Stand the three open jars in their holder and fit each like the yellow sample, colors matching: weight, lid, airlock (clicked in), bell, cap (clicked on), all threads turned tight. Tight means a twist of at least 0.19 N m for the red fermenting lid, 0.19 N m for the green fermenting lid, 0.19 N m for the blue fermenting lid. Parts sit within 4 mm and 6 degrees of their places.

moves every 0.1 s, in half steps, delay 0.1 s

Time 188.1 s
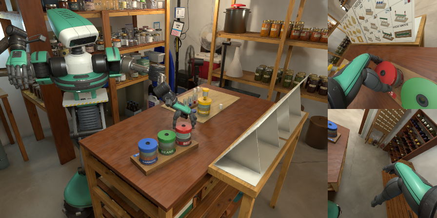C526 R351576485501600500532500405096t515488623i521606624m504606625r487607622l472604602e273576510 L527632486501600499400501498078t516498626i523405627m506406625r490457556l478458551e494592571

L499520502502600504500
L496518502502600504500
L496520502502600501500t501451492i499522502
L497520503502600501500
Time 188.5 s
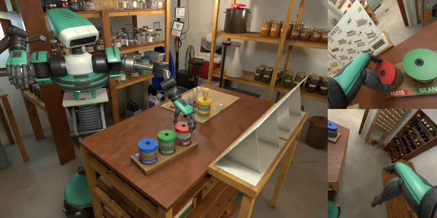C526 R351576485501600500532500405096t515488623i521606624m504606625r487607622l472604602e273576510 L527633486500600500425500566078t516497626i523404627m505405625r490457556l478458551e499591587

L499522502502598501500
L500522503502598501500
L500522503502598501500
L502522501503598503500
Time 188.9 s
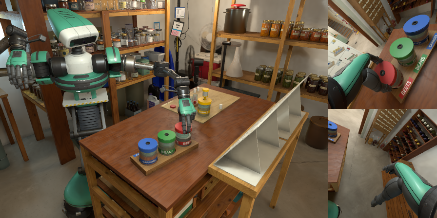C526 R351576485501600500532500405096t515488623i521606624m504606625r487607622l472604602e273576510 L527633486501600499489501599078t514497626i524404627m505405625r490457556l478458551e499592589

L503524500504600501500
L481514482501610496500
L494522495501574498500
L503526505503526503500
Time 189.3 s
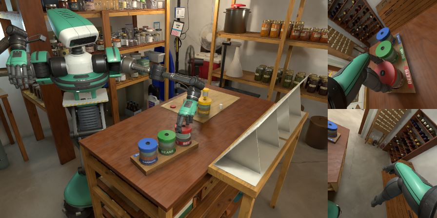C526 R351576485501600500532500405096t515488623i521606624m504606625r487607622l472604602e273576510 L527633486501600499552500586078t515498625i524405627m506406625r490457556l478458551e492591567

L505524507
hold
hold
hold
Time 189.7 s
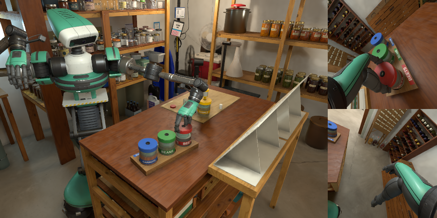C526 R351576484501600500532500405096t515488623i521606624m504606625r487607622l472604602e273576510 L527633486500600498569501572078t512500625i524407628m505408625r490457556l478458551e487588558

L501500498t502474500i499509501m500514499
L500498500t500501500i500501500m500501500
Li500499500m500499500
Lt499501500i500499500
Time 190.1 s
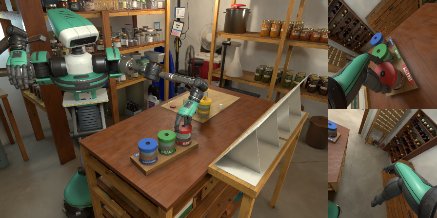C526 R351576484501600500532500405096t515488623i521606624m504606625r487607622l472604602e273576510 L527633486500600499569500572080t513501625i524406628m505407625r490457556l478458551e487588558

Lt499501500i500499500m500498500
L499498502500496500500t500502500m500498500
L500488500502484501500t501506499i500496499m500491500r500502503l501502502
L502478501500468500500t502506499i500493498m501491500r500501503l500501503
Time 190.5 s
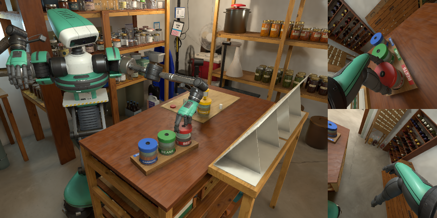C526 R351576484501600500532500405096t515488623i521606624m504606625r487607622l472604602e273576510 L527633486500600500568500573085t512504625i524404627m505404625r490457556l478458551e488588560

L500482503500448500500t502504499i500492498r500502507l501502506
L499492504500430500500t502502500i500494498l500501504
L499498502499422502500r500500504
L496498499499414502500r500500502l500500502
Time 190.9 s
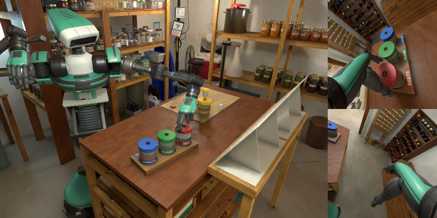C526 R352576484501600500532500405096t515488623i521606624m504606625r487607622l472604602e273576510 L527630486500600501537499593096t514510624i524397625m506396625r490459563l478460556e496593577

L496498499500408500500i500501500r500500502e512486564
L496500499500408500500
L496500499499406502500l501500501
L498500499499402502500r500501501
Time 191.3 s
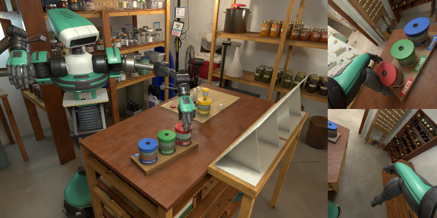C526 R351576484501600500532500405096t515488623i521606624m504606625r487607622l472604602e273576510 L527630486500600501471499596096t515510624i524396625m506395625r490459565l478460558e499591590

L501500498500396500500i500499500
L501500498500392500500l500501501
L501500498500390500500e480506420
L501500498503388500500
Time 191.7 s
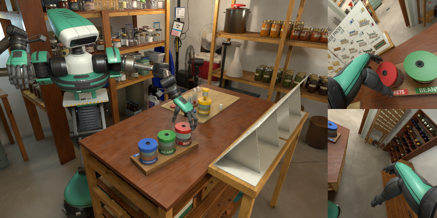C526 R352576484501600500532500405096t515488623i521606624m504606625r487607622l472604602e273576510 L527630486500600499413500548096t515510624i524395625m506395625r490460566l479461559e498592584

L500502500503388500500
L500504500503394500500e450492393
L500502500503400503500
L497504500502412501500t500494501i500506501m500504500
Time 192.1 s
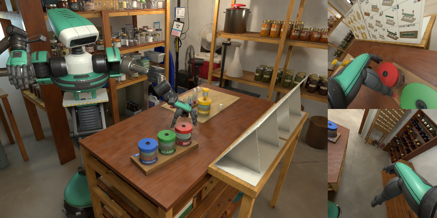C526 R351576484501600500532500405096t515488623i521606624m504606625r487607622l472604602e273576510 L528630486501600499405500469096t515510624i524395625m506395625r490460566l478461560e490592563

L496516502502436501500t500493501i500507501m500505500
L496520502503460500500i500506500m500505500
L499512502502482501500t500496500i500504500m500505500
L499504502t500501500i500504500m500505500
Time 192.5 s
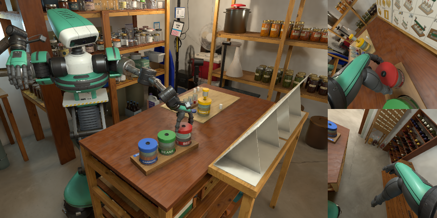C526 R351576484501600500532500405096t515488623i521606624m504606625r487607622l472604602e273576510 L527632486500600500431500427088t515504625i524403626m506400625r490460566l478461560e478590547

L499500502500500500500i500505500m500505500
Lm500505500
L500500500i500499500m500505500
Lm500505500
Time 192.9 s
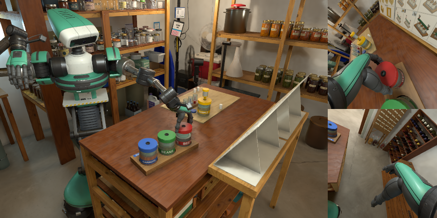C526 R352576484501600500532500405096t515488623i521606624m504606625r487607622l472604602e273576510 L527633486500600500433500426084t515505624i524407625m506406625r490460566l478461560e477590546

Li500501500m501500500
Lt501484502i499509501m500507500r500499499l501499499
Lt502464500i499519500m500517498r500500497l501499498
Lt503446494i498527498m499526495l501500497
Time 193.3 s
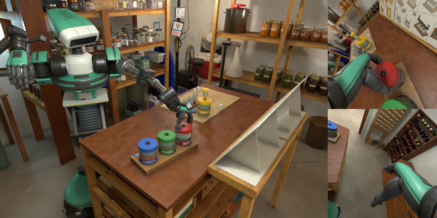C526 R351576484501600500532500405096t515488623i521606624m504606625r487607622l472604602e273576510 L527633486500600500433500426081t515504625i524407626m506408625r490460566l479461559e477590546

Li498527498m500526495r500500497l501500497
Lt503449493i498528498m500526495r500500497
Lr500500497l500500498
Lr500500497l500500498
hold
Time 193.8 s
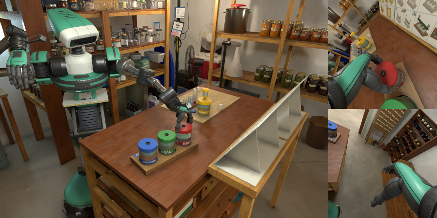C526 R351576484501600500532500405096t515488623i521606624m504606625r487607622l472604602e273576510 L527633486500600500433500426077t515501625i524408626m506409625r490460561l479461555e477590546

Lr500499497l500499498
L501502498500516500500
L501506498500558500500
L503510500499592502500r500499498l500499498
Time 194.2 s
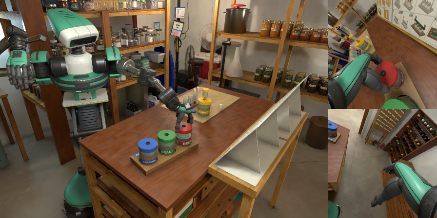C526 R351576484501600500532500405096t515488623i521606624m504606625r487607622l472604602e273576510 L527633486500600500430500429077t515501625i524408626m506409625r490460558l479460553e478591548

L502516501499604502500
L500520500500606500500
L498524499502606501500r499498499l500499499
L497526497503606503500
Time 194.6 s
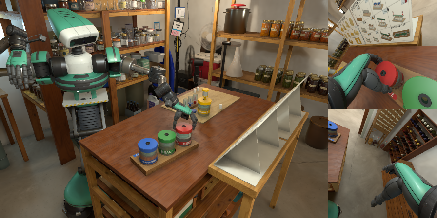C526 R351576485501600500532500405096t515488623i521606624m504606625r487607622l472604602e273576510 L528634486501600499400501494077t515501625i524408626m506409625r490459556l478459551e493595570

L496528499502606501500t503448492i498527498
L496530499502606501500
L496530499502606501500
L496532499502606501500
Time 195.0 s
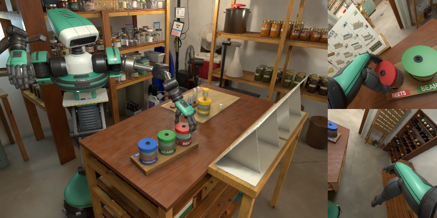C526 R351576485501600500532500405096t515488623i521606624m504606625r487607622l472604602e273576510 L528634485500600500432500573077t512499625i524407625m506407625r490457556l478458551e498594586

L497534497502606501500
L498534499503606500500
L498536499503606500500
L501536498503606500500
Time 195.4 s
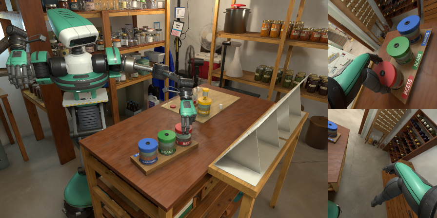C526 R351576485501600500532500405096t515488623i521606624m504606625r487607622l472604602e273576510 L528635485501600499505501600077t510500625i524408625m506408625r490457556l478458551e498595586

L487530487501612498500
L492532491503586500500
L499536502506538502500
L502536504
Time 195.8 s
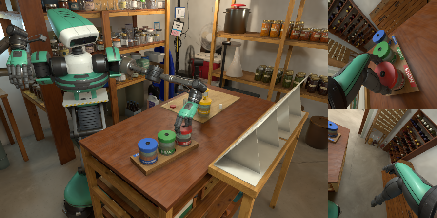C526 R351575485501600500532500405096t515488623i521606624m504606625r487607622l472604602e273576510 L527635484500600497565502576077t512503624i524411625m506411624r490457556l478458551e489592562

hold
hold
L503502497504500501500t504467500i499515500m500514499
L498500499t501495501i500503500m500503500
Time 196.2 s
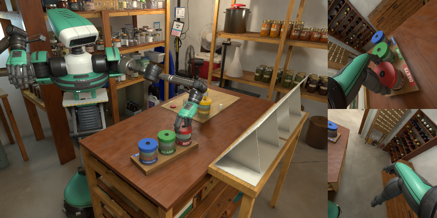C526 R351576485501600500532500405096t515488623i521606624m504606625r487607622l472604602e273576510 L527635485500600498566502575077t510503624i524411625m506411624r490457556l478458551e487590558

Lt500501500i499500500m500500499
L499502502t499501500i500499500m500499500
L499500502501500498500t499501500i500498500m500498500
L500498500501498498500t499501500i500498500m500498500
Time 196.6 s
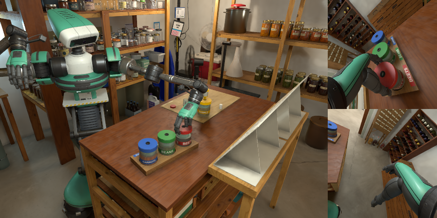C526 R352576484501600500532500405096t515488623i521606624m504606625r487607622l472604602e273576510 L527635484499600499566501575082t511506624i524409625m506409624r490457556l478458551e488590559

L500490500501484498500t502505499i500490500m500489500r500501502l501501502
L500480500500468500500t504506499m500487501r500501504l500501503
L500482503500446500500t505505499r501503505l501502506
L499490504500430500500t503502500i500496499m500496500r500501506l500501503
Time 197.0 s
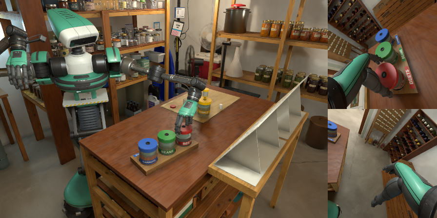C526 R352576484501600500532500405096t515488623i521606624m504606625r487607622l472604602e273576510 L527632484500600500552499586096t513512623i524399625m506397625r490458559l478459553e492593567

L496496505499422502500t501499501i500497500r500500504
L496500502499414502500t500497501r500499503l500500502e521492576
L497500500499408502500r500500502
L497500500499404502500r500500502
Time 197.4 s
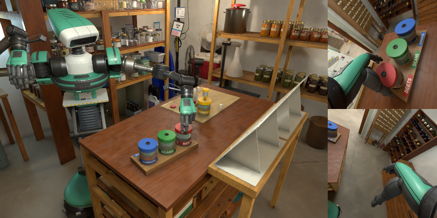C526 R352576484501600500532500405096t515488623i521606624m504606625r487607622l472604602e273576510 L527632485500600501492499600096t515511623i524396625m506395625r490459564l478460556e498595585

L497500500499404502500l500500502
L497500500500400500500r500501501
L498500499500396500500
L500500500500394500500l501501501
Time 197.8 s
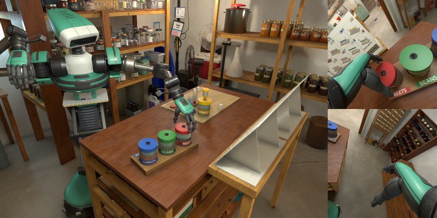C526 R351576484501600500532500405096t515488623i521606624m504606625r487607622l472604602e273576510 L527632486500600500434500575096t515511623i524396625m506395625r490459565l478460559e498594588

L502500501502394501500
L502502501502392501500e469500408
L502502501503396500500t500495501i500504501m500503500
L499510502503418500500t500492501i500506501m500506501
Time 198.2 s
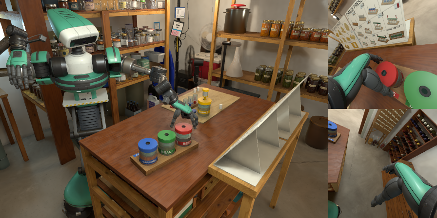C526 R352576484501600500532500405096t515488623i521606624m504606625r487607622l472604602e273576510 L527632486500600499400500505096t515511623i524396625m506395625r490460566l479461559e494596573

L496522502503448500500i500506500m500506500
L499516502502474501500t500495500i500504500m500505500
L499506502502490501500t500496500i500504500m500505500
L499500502t500501500i500505500m500505500
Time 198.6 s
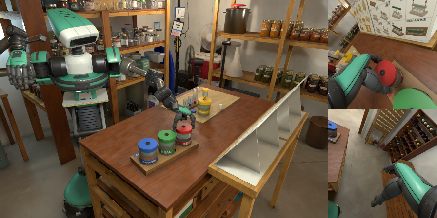C526 R351576484501600500532500405096t515488623i521606624m504606625r487607622l472604602e273576510 L527635486500600499407500463085t515503624i524403625m506402625r490460566l479461559e488596561

Lt500501500i500499500m500505500
Li500499500m501500500
Lt501481501i499508501m500507500r500500499l500500499
Lt502461498i499519501m500517499r500500497l500500497
Lt503446491i498528500m500526496l501500497
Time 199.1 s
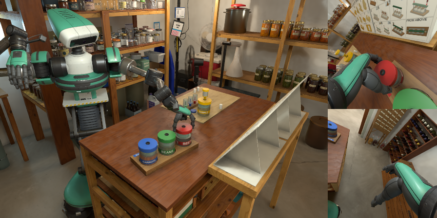C526 R352576484501600500532500405096t515488623i521606624m504606625r487607622l472604602e273576510 L527635486500600500408500462081t515501625i524404626m506405625r490460566l479461559e488596561

Lm500526496r500500497
Lt503449490i498528499m500527496r500500497l501499498
Ll500500498
Lr500500497l500500498
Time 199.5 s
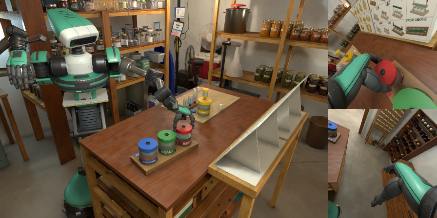C526 R351576484501600500532500405096t515488623i521606624m504606625r487607622l472604602e273576510 L527635486500600500408500462077t515498625i524405626m506406625r490460562l479461556e488596560

Lr500500497l500500498
L502506501
L502514501500506500500t504449490r500499498l500499498
L502520501502540501500
L504522501500580503500
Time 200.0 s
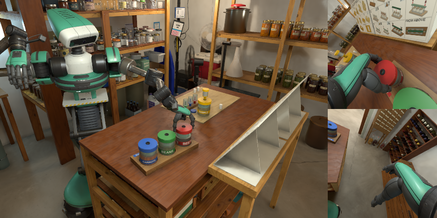C526 R351576484501600500532500405096t515488623i521606624m504606625r487607622l472604602e273576510 L527635486501600499407501463077t514498625i524405626m506406625r490460558l479460553e488597561

L504526501500600503500i498529499r500499499l500499499
L502528501502606501500
L502530501502606501500t504448489i498527499m500526496l500499499
L500530500503606503500r499499499
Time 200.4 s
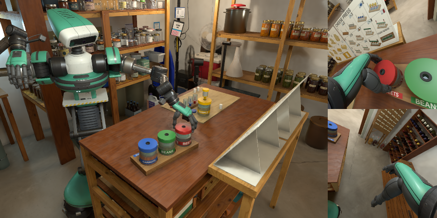C526 R351576485501600500532500405096t515488623i521606624m504606625r487607622l472604602e273576510 L528636486501600499408501538077t514498625i524405625m506406625r490459557l478459551e496597579

L500532500504606501500
L501532498502606501500
L501534498502588501500r500498499
L501534498502556501500
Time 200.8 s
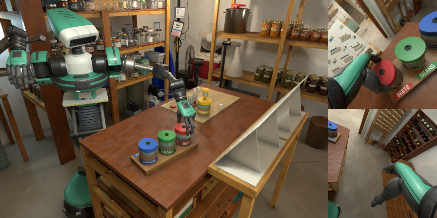C526 R351576485501600500532500405096t515488623i521606624m504606625r487607622l472604602e273576510 L528636486500600499461501592077t515497625i523404625m505406625r490458556l478458551e498596590

L501536498502536501500
L498536499503530500500
L498536499503526500500
L498538499503520503500
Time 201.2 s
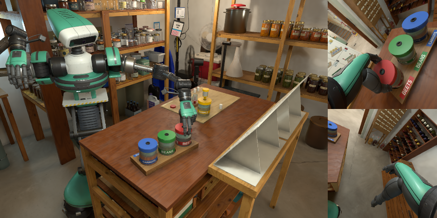C526 R351576485501600500532500405096t515488623i521606624m504606625r487607622l472604602e273576510 L529636486501600499484501599077t517498625i523405625m504406625r490457556l478458551e498596589

L505504497500494500500
hold
hold
L501506498500502500500
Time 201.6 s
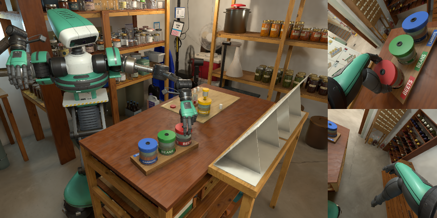C526 R351576484501600500532500405096t515488623i521606624m504606625r487607622l472604602e273576510 L529636486501600499485501599077t516498625i524405625m506407625r490457556l478458551e498596589

hold
L501506498t502465497i499518501m500517499
L500502500t500492501i500504501m500504500
L500500500t500501500i500499500m500499500
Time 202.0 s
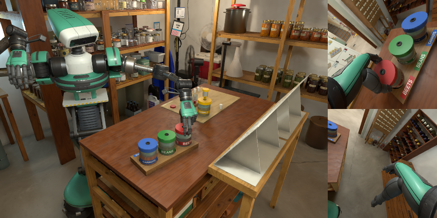C526 R351576484501600500532500405096t515488623i521606624m504606625r487607622l472604602e273576510 L529636486501600499485501599078t516498625i524405625m506406625r490457556l478458551e498596588

L500500500500498500500t500501500i500499500m500499500
Lt500501500i500498500m500498500
Lt500501500i500498500m500498500
Lt500507500i500494500m500494500r500501502l500501501
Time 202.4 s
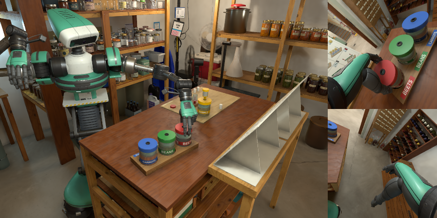C526 R351576484501600500532500405096t515488623i521606624m504606625r487607622l472604602e273576510 L529636486501600499484501599083t516501624i524402625m506404625r490457556l478458551e498596589

Lt499508500i500494500m500493500r500504504l501503503
L500494500i499497500m501495500r500501505l501502505
L500476500i499501500r500501503l500501503
L499456507t500495500i500504500m500504500r500500507l500500506
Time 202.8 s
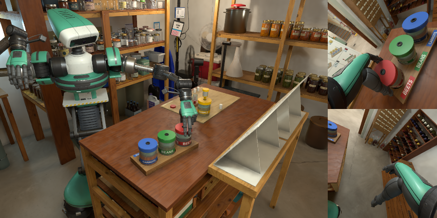C526 R352576484501600500532500405096t515488623i521606624m504606625r487607622l472604602e273576510 L529635486501600499485501599096t515509624i524397625m506397625r490459560l479461555e498596589

L496442527502496501500t500489501i500508500m500510500
L496442553502492501500t500486500i500512500m500512500
L496460581500488500500t500488500i500512500m500512500r500500501
L498482601502484501500t500489500i500512500m500512500
